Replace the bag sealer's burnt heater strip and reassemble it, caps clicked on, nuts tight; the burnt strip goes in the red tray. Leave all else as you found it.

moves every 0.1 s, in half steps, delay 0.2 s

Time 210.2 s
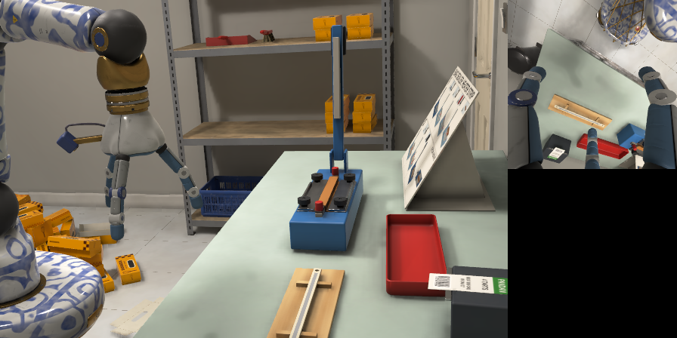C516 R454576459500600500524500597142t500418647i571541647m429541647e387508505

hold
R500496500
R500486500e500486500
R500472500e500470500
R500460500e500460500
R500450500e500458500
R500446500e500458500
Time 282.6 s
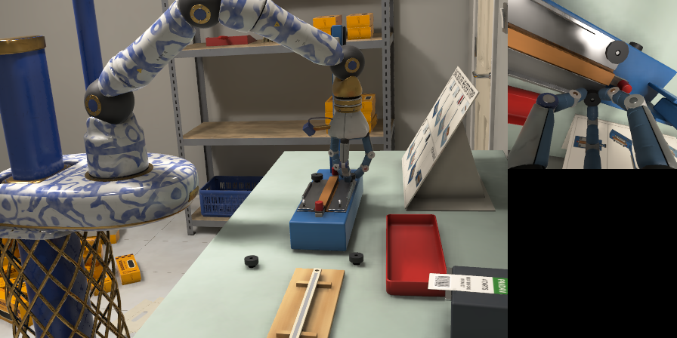C516 R547604576499600507514493599020t500483646i514511647m484510646e475507560

R498500501502382492500i487486491
R497500499502390492500t500509496i489490493m512493494
R497500499501430494500t500503499i496496498m504498498
R500498500500482500500t500499500i500501500m500501500
R500496500501544504500i501501500m499501500e499496506
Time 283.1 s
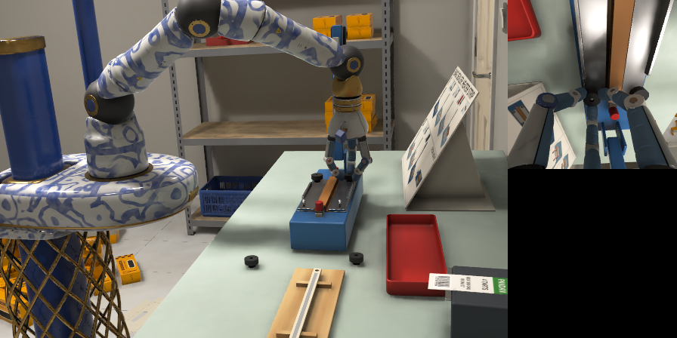C516 R547604576500600506426496567021t500481646i514510646m483509646e474511554

R498494501502592506500t500499500i502501500m499501500
R497492499500616507500t500498500i502501500m498501500
R500492500498618508500t500498499m498501499
R500496500499618510500i503501500m498501500
R500498500501618509500t500499500i503501500m499500500
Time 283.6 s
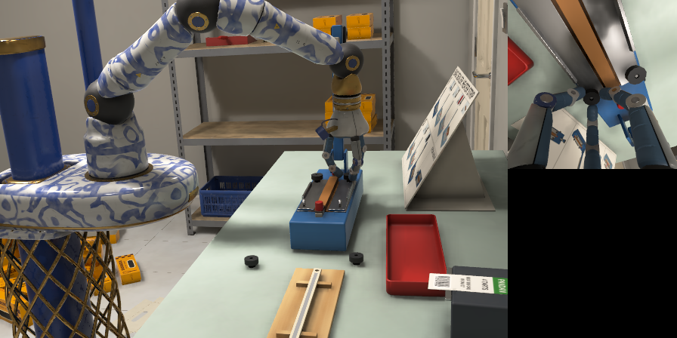C516 R547603576500600506496494600027t500478646i517512647m481511646e474507559

R500498500500618507500t500499501i503500500
R500500500498618508500
R500500500498618508500t500499500
R500498500500618507500
R499498498500618507500e503492522
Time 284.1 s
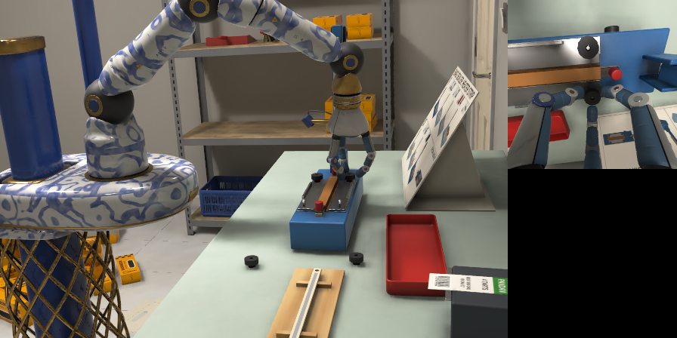C516 R547603576500600506588497547031t500477647i520512647m480511646e475503568

R499500498500618507500
R500500500501618509500
R500500500501616509500
R500500500498616508500
R500498500498618508500
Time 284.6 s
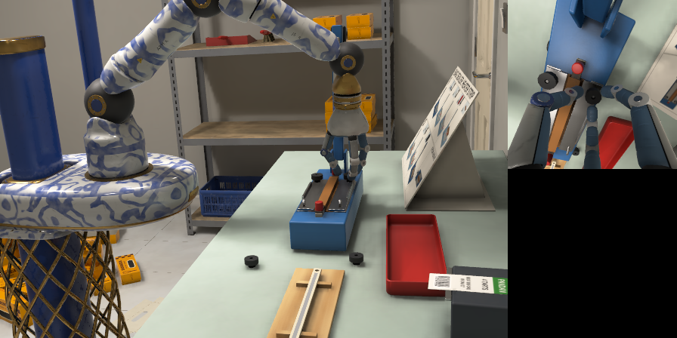C516 R547603576500600507581505441031t500476646i520512647m480511646e476501576

R500498500500618507500
R500500500500618507500
R500500500498618508500
R500500500498618508500
R500502500500618507500
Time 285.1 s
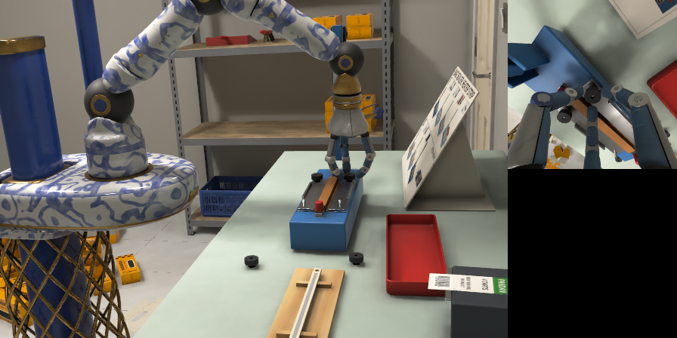C516 R547603576500600507493507401031t500476646i520512647m480511646e477500583

R499504498500618507500t500502500i497498499m502499500
R500506500499618510500t500504500i495497499m503498500
R498508501498608508500i495497500m503498501
R500506500499568506500t500499500m504498500
R500502500500524500500t500499500i501500500m504498500
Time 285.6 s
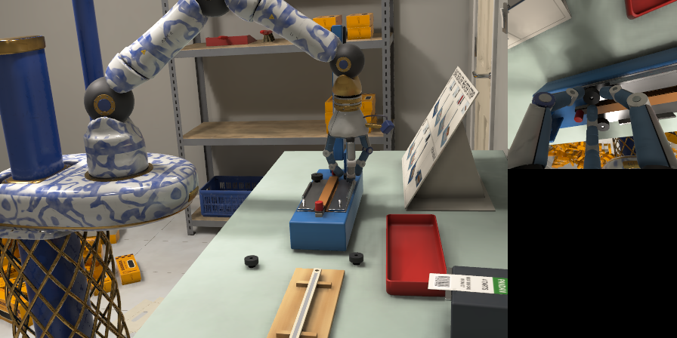C516 R547604576500600507404502471025t500479647i517510646m482510646e479502593

R500500500m505498500
Rt500505498i493496497m506497497
Rt500510496i487493494m511494493
R500500500500492500500i487493494m511494493
R500500500501450497500e499498479
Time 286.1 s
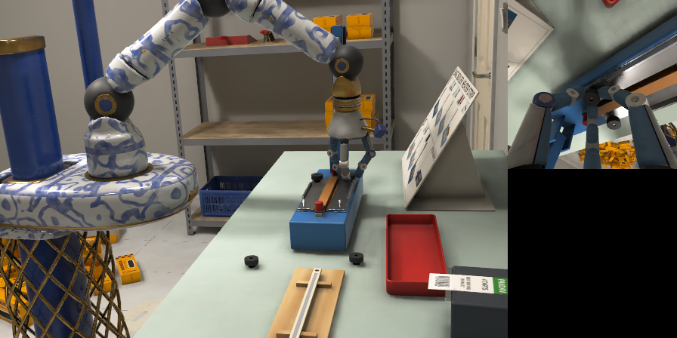C516 R547604576500600507402502482022t500480646i516509646m485509646e479502594

R500498500501406494500
R500498500500386493500t500508497i488492494m511494494
R500500500500382493500t500510496i486492493m513493493
R498498501502382492500t500511495i485491491m515492492
R498498501502382492500t500512495i484490491
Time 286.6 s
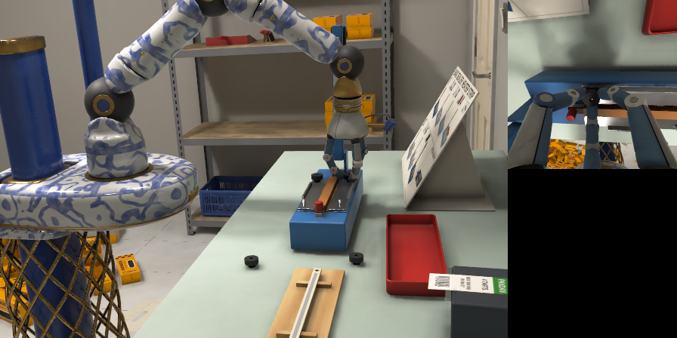C516 R547604575499600506446505416021t500480646i515509646m485509646e479501587

R498498501502382492500
R498498501502382492500
R497500502502382492500
R497500502500382493500
R497500502500382493500
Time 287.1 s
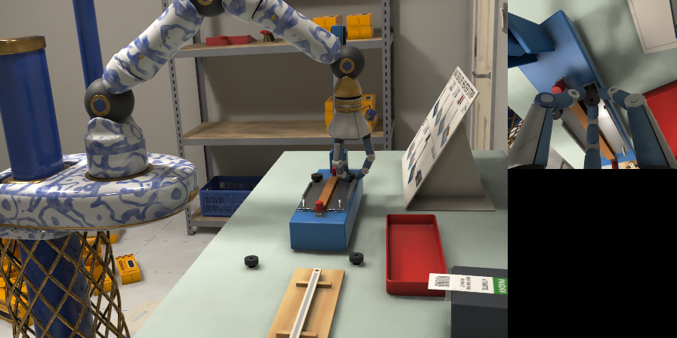C516 R547604576500600507542506409020t500481646i516509646m486509645e478501581

R497500502502382492500i483489490m513490493e494506461
R496500501502382492500
R496500501500382493500
R496500501501384494500
R497500499501382494500
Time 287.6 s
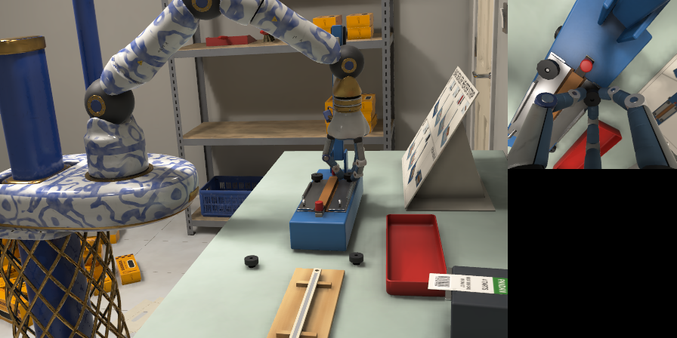C516 R548604576500600506600499509020t500482645i515510647m485510646e476503570

R497500499500382493500
R497500499502382492500
R497500499502382492500
R496500498500384493500
R497500499500382493500e497520462
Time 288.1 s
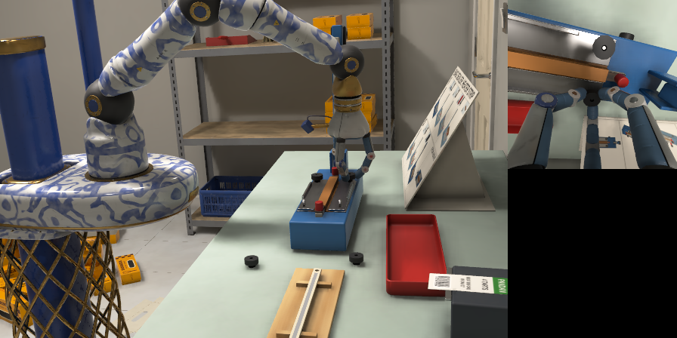C516 R547604576500600507535494593020t500482645i515510647m485509646e475506562

R499500498500382493500
R499500498500382493500
R500500500501390494500t500508497i488491493m512493494
R500500500502430496500t500503499i496497498m504498498
R500498500502482499500t500499500i501500500m500501500
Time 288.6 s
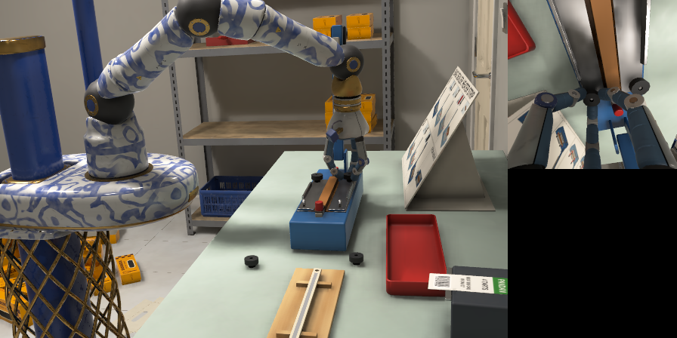C516 R547604576499600506433495574020t500481646i514510646m484509647e475511554

R500496500499544503500t500499500i501501500m499501500
R500492500499594506500t500498500i502501500m499501500
R500492500500616507500t500498500m498500500
R500494500501618509500t500498500i502501500m498500500
R500496500501616509500
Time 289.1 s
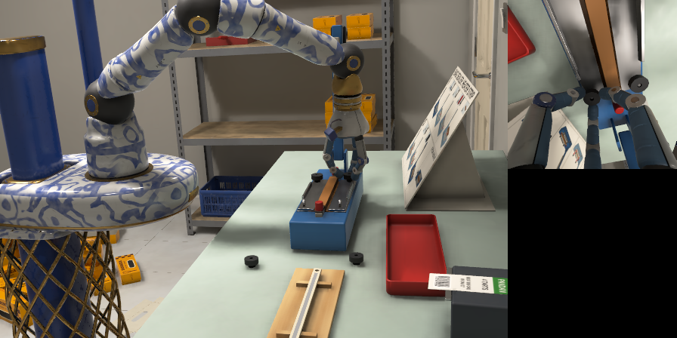C516 R547603576500600507474494596026t500478646i517511647m482511647e474508557

R500498500498618508500i503501500m498501500e500486526
R499500498498618508500
R500500500500618507500i502500500
R500500500500618507500t500499501
R500500500501618509500
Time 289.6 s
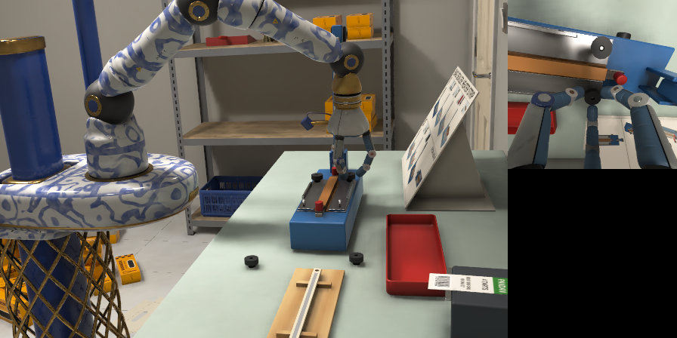C516 R547603576500600507576496565030t500477646i520512647m480512647e475504565

R500500500501618509500
R500498500498618508500
R500498500498618508500
R500500500500618507500
R499500498500618507500
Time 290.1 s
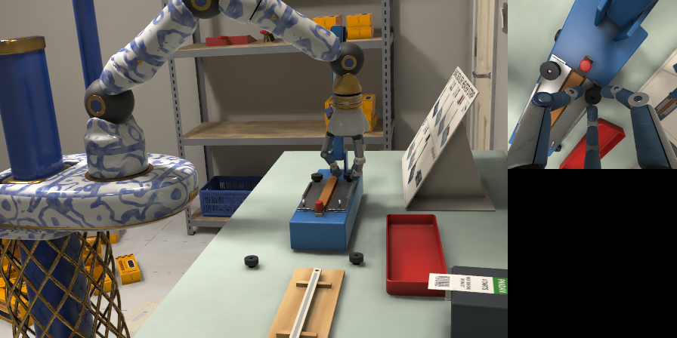C516 R547603576500600507592503460031t500476647i520512647m480512647e476501574

R498500501501618509500
R498500501501618509500
R500500500498616508500
R500502500498616508500e505500526
R500506500498618508500t500504500i497498500m503498500
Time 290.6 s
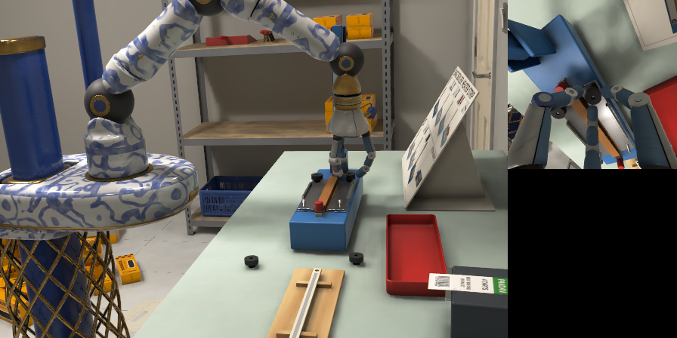C516 R547603576500600507504507400031t500476647i520512647m480512647e477501583

R499508498498618508500t500506500i495497500m505497500
R500508500500608507500t500506500
R500504500501568504500t500500499i498499500m506497500
Rt500499499i500500499m503498499
Rt500507497i493496496m507495496
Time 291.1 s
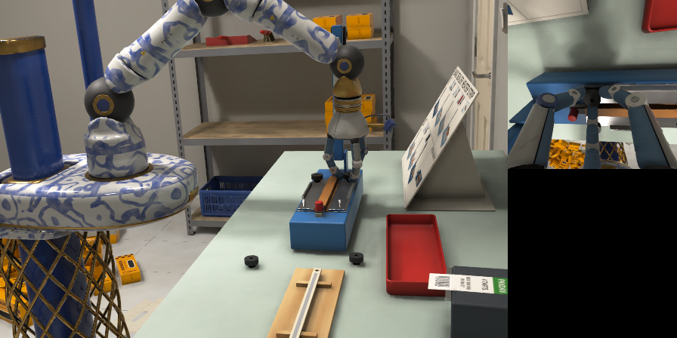C516 R547604576500600507420504440023t500480647i518510647m484510648e479502589

Rt500513496i488493494m510492494
Ri487493494m511492493
Rt500511496
R499500498499474498500i489492495
R499500498499426496500
R500500500500394493500t500511495i490492495m511492494
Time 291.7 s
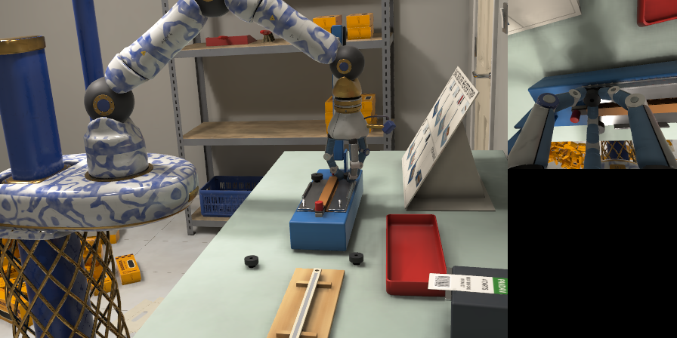C516 R547604576500600507424504435020t500481647i515510646m485509646e479502589

R500500500502384492500t500512494i488491493m512491493
R498500501502382492500t500514494i487490493m514490492
R498500501500382493500t500515493i485488491m516489491
R498500501500384493500
R498500501502382492500m515489491
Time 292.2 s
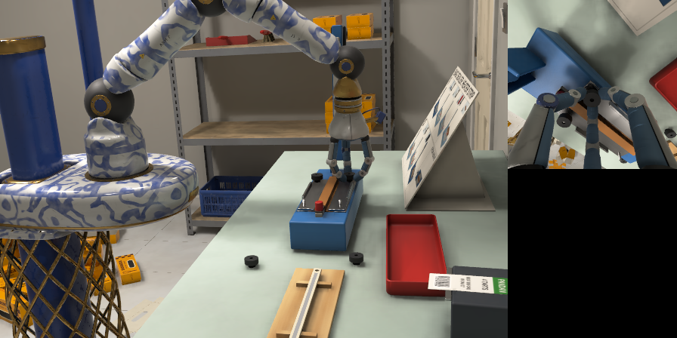C516 R547604576500600506520506402020t500482647i515510647m485509646e478501581

R498500501502382492500e494504461
R498500501502382492500
R498500501502382492500
R498500501502382492500
R498500501500384493500
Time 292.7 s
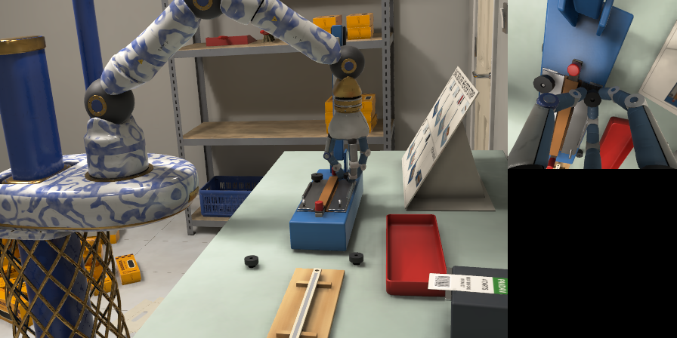C516 R547604576500600506594502465020t500482647i516510647m486509646e477502574

R498500501500382493500
R498500501502382492500t500514494i485486490m515488491
R497500502502382492500
R496500501500384493500
R497502499500382493500e497520462
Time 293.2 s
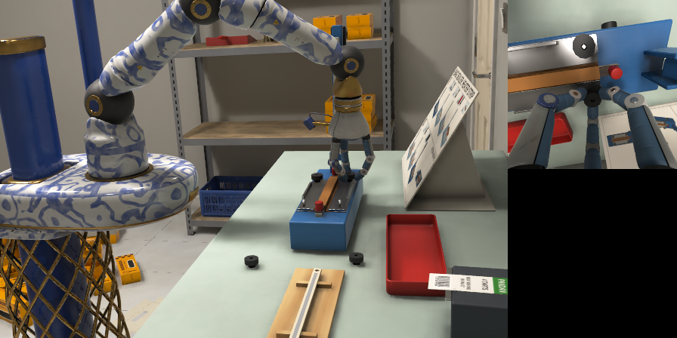C516 R547604576500600506564495577020t500482646i515510647m485510646e475505564

R497502499501382494500
R497502499501384494500i487487491
R498502501500382493500
R497500499502382492500
R497498499502382492500
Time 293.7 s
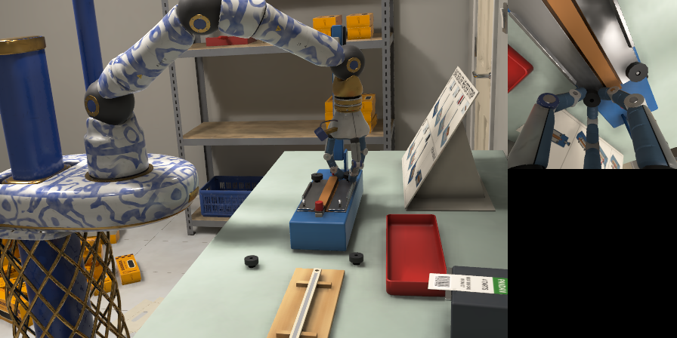C516 R547604576500600506459494591020t500482647i515509646m485509646e475510556

R497498499500382493500
R497498499499410496500
R500500500501458497500
hold
Rm514488491
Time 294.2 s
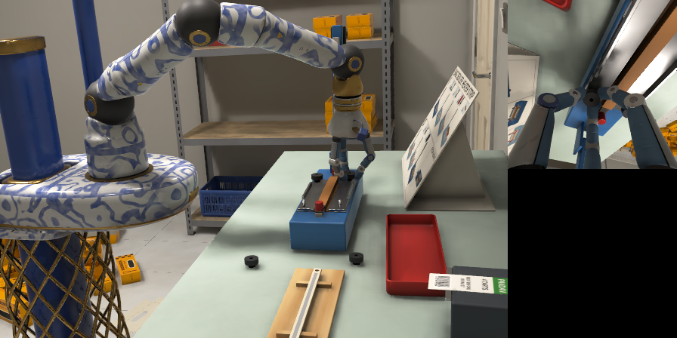C516 R547604576500600506404498528020t500481647i516508646m486509646e474514550

R500500500500500500500
hold
hold
R494476494500508500500t500514493i488489492m512489492
R483456485500520500500i489490493m511490493
R456466462500550500500t500513494i491491494m510491494e451454484
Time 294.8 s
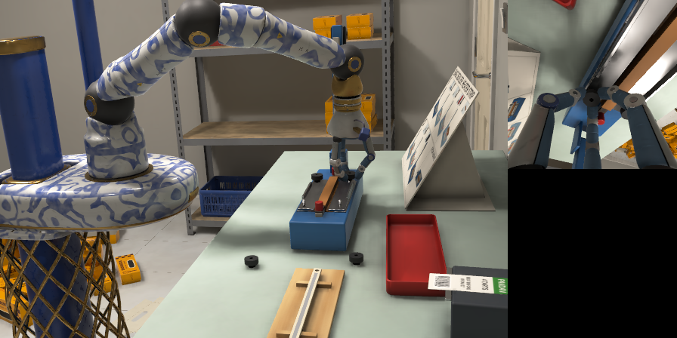C516 R547604576500600507404498529020t500481647i516508646m485508646e474514550

R431486442500582500500t500512495i493492496m508493496e433442482
R420496433498596501500i492492495m508492495e427438490
R419498431499598503500m509492495e430440503
R420500433501598502500
R420500433501598502500m508492495
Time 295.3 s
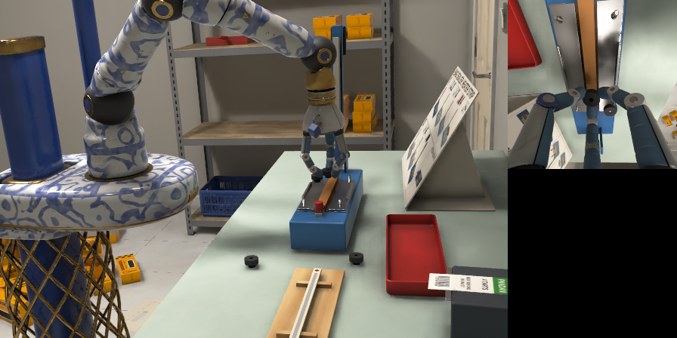C516 R530598561504600504448499585020t500480647i516508646m485508646e456497548

R419498431499598503500
R419498431499598503500
R422498431499598503500
R422500431502598503500
R425510436502602503500
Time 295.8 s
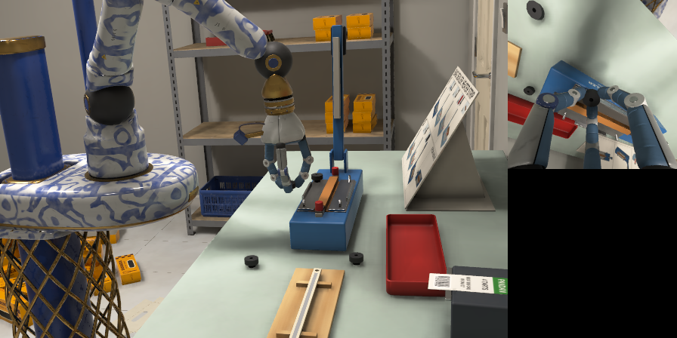C516 R508598542506600499538498592020t500480647i516508646m485508646e441485555

R435526444499604503500
R455552460499606503500i493492496
R473574477501606502500
R488584489500596500500
R497582495498582501500
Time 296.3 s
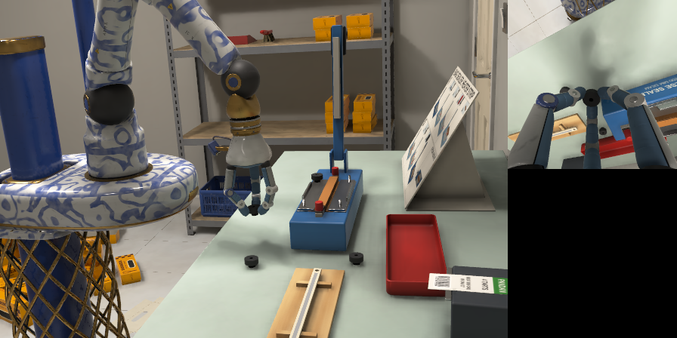C516 R493608529502600497598498518020t500480647i516508647m485508646e443485555

R500560500498554501500
R501536502497528499500t500509496i494494497m505494497
R499516503t500503499i498498499m502498499
R501504502500502500500t500499500i501500500m499500500
Rt500499500i501501500m499501500
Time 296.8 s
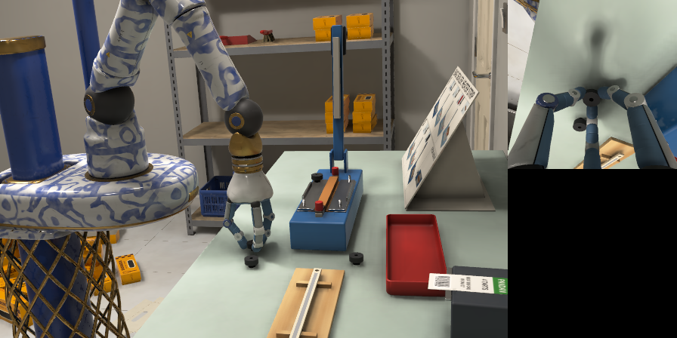C516 R492622529500600495597498474021t500480647i516508647m485508647e453492554

Rt500498500i502501500m498501500
Rt500498500i502501500m498501500
Rt500495500i505503500m495503500
Rt500496499m495503500
Rt500498499
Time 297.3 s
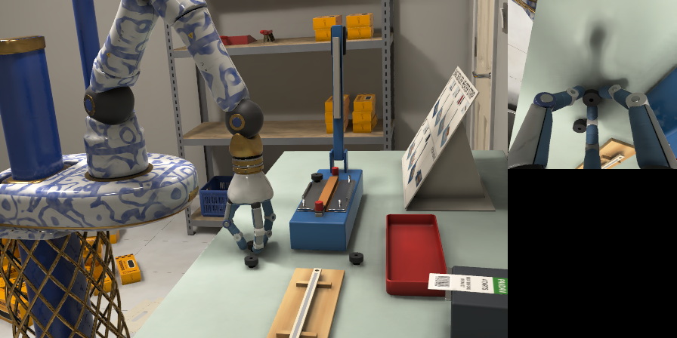C516 R492623529500600496597499474028t500476648i519510647m482510647e453492553

hold
Ri500501500
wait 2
R500472500500522500500
R500440500500548500500
R502416503500570500500
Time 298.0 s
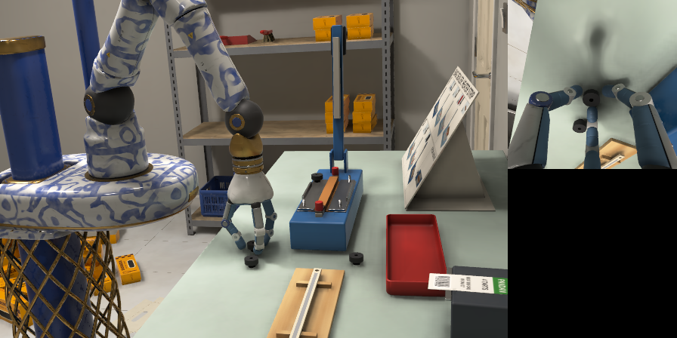C516 R492620529500600496595499468035t500474647i522513647m478513647e452490555

R508406512501588502500e470462553
R525418534501602502500e486472552
R542442556502610503500
R556470576504608502500
R565490584504604502500
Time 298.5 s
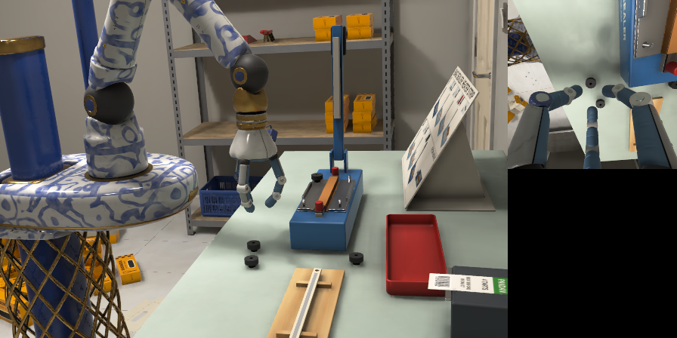C516 R497599536496600498538499408035t500474647i522513647m478513647e448482569

R564498587504602499500
R562500588503602498500
R561500589504600499500
R563500590503600498500
R564500587502600496500
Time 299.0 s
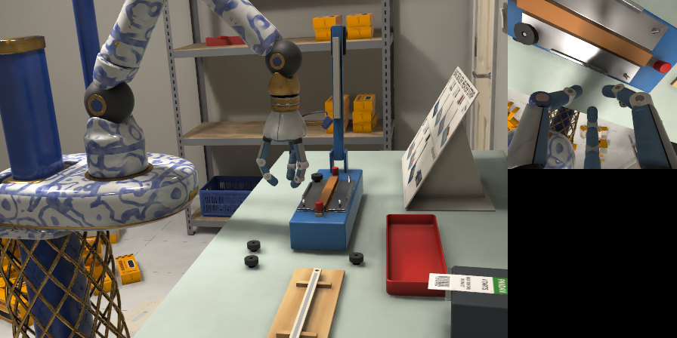C516 R514598560497600504446502416035t500474647i522513647m478513647e457484580

R560500585502596496500
R547502569502578496500
R533506548502554496500
R518504524502528499500
hold
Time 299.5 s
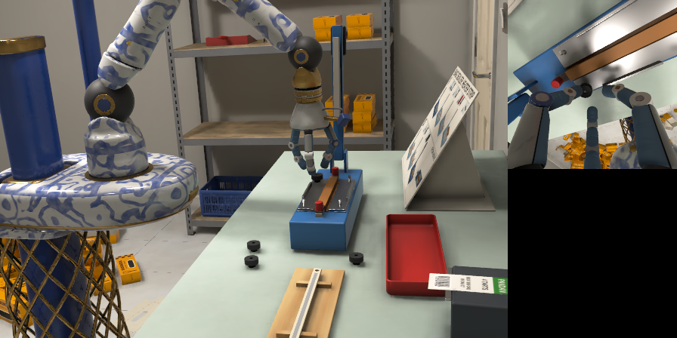C516 R528598579503600506403505475035t500474647i522513647m478513647e463487591

hold
hold
R497512499
R496524501
R497526499
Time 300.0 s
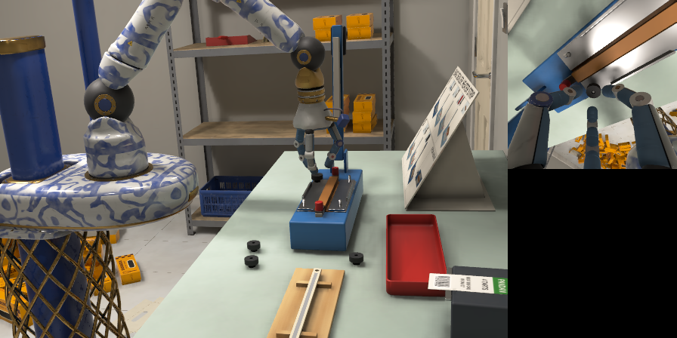C516 R530599581504600506402505482035t500474647i522513647m478513647e464488593

R497524499
R500514500
R500504500
hold
Rt500503500i498499500m503498500
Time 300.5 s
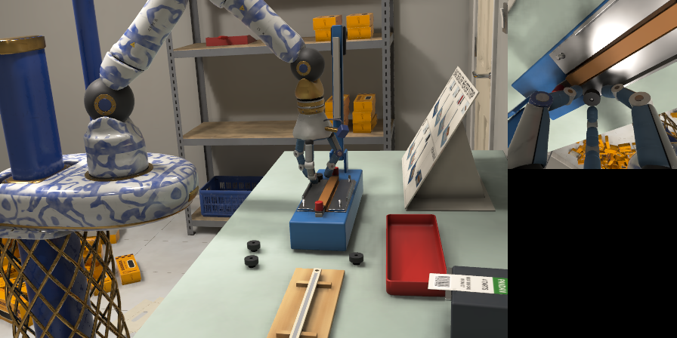C516 R529605581504600506402505482034t500475647i521512646m478513647e467490592

Rt500505500i496498500m505497500
Rt500505500
Rt500505500i496498500m505497500
Rt500505500i496498500m505497500
Rt500499500i496498500m505497500
Rt500503498i496498498m504498497
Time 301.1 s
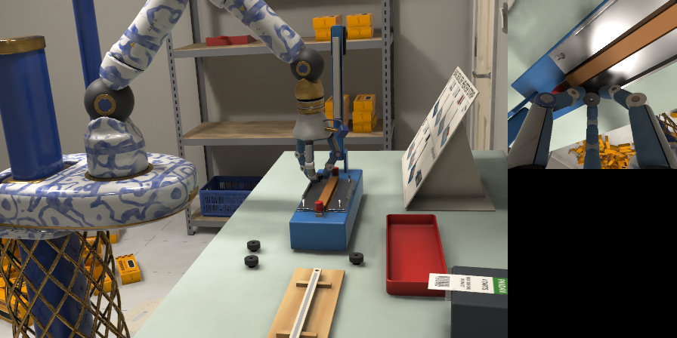C516 R529605581504600506402505482023t500480647i517510647m483509648e467490592

Rt500509496i490495495m510494494
Rt500514493i485492491m515491490
Rt500514494i485491491m516491491
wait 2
R500498500498450497500m515490491e495498482
R500498500496402493500i486490492
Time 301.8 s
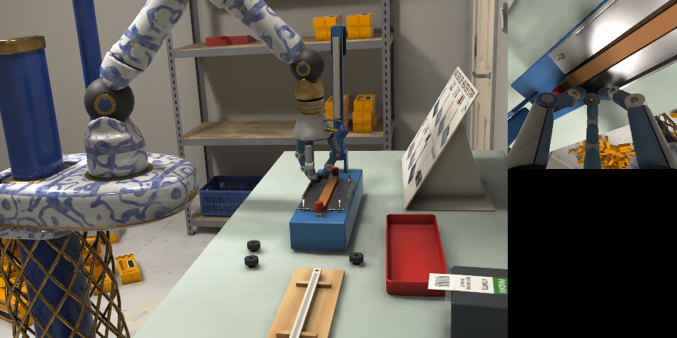C516 R529605581504600506402505482020t500481646i515509646m485509646e467490592

R500498500496384493500
R500498500496382493500
R500498500496382493500
R498498501496382493500
R498498501496382493500
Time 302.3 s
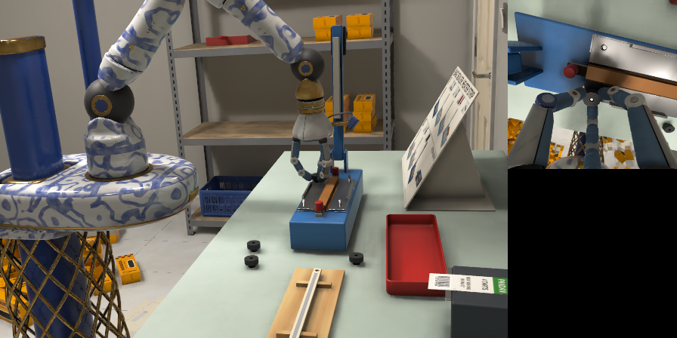C516 R529605580504600505466506406020t500481646i515509646m485509646e466489584

R498498501496382493500e494502461
R498498501496382493500
R498498501497384495500i485489490m513490492
R498498501497384495500
R498498501497382492500
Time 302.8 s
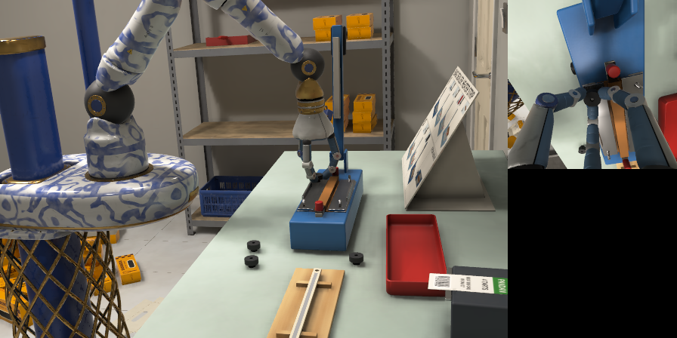C516 R529605580504600505569501428020t500482646i516510647m486510646e465490575

R498498501497382492500
R498498501496384493500
R497500499496382493500
R497500499497382495500e496514457
R497498499497384495500
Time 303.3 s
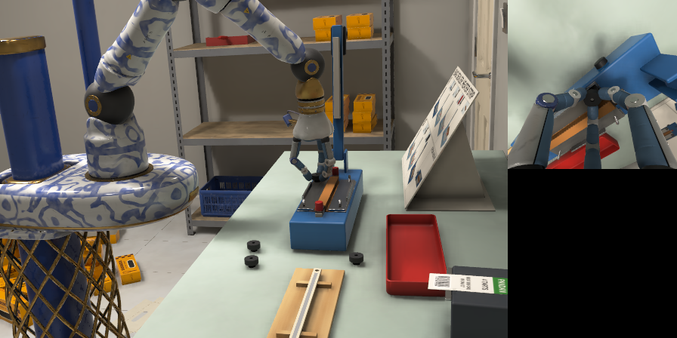C516 R530605581504600505598495520020t500482646i515510646m485510646e464492568

R497498499496384493500t500511495i486487491m515489492
R497500499497382492500
R497500499498382494500
R499500498496382493500e498526456
R498500501496382493500
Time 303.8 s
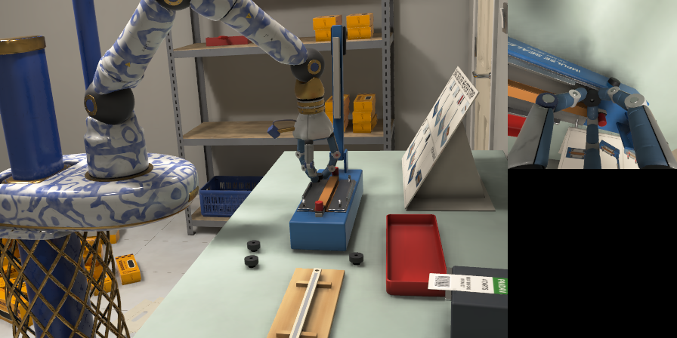C516 R529605581503600506514494599020t500482646i515510646m484509647e463497556

R498500501496382493500
R499500498497392495500t500509496i490491493m512492493
R499498498498430497500t500503499i497497498m504497498
R500498500501482497500t500500499i501501500m500501500
R500494500503544501500t500499500i501501500m499501500
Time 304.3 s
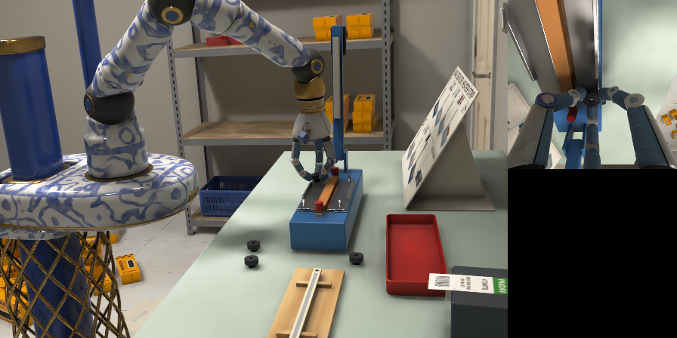C516 R529605581503600505426499567021t500481646i515510646m484509647e463503547

R500492500504594507500t500499500i502501500m499501500
R500492500504614507500t500498500i502501500m498500500e500474533
R500494500504618507500t500498499i502501500m498500499
R498496501504618507500
R500496500504618507500t500499500i502501500m498501500
